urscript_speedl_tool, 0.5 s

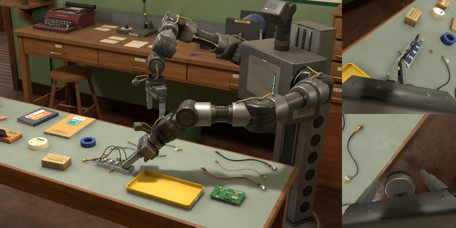R -50 767 1795, 0 100 0, -44 0 90, 110. L -140 811 1431, -73 68 1, 3 1 100, 7. Camera 849, 1 40 92, 100 -2 0

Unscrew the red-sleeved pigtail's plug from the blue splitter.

speedl(in_tool([0.000, -0.001, 0.000, 0.00, 0.00, 0.00]), a=5) # right
rq_move(0) # right
speedl(in_tool([-0.001, -0.002, -0.001, 0.53, 0.00, -0.50]), a=5) # left
rq_move(203) # left
